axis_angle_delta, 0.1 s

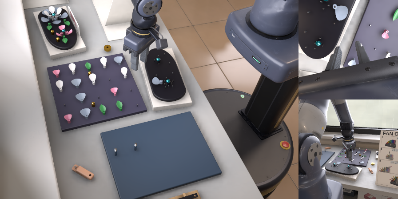R 490 -78 71, 3 -1 -100, 89 45 2, 35. Base. Camera 863 580 815, -35 -53 -77, -88 47 7

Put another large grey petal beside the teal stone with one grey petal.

position: 1.9 -5.2 -0.1; rotation: 0.21 0.38 -0.90 2.2
base: 0.0 0.0 0.0
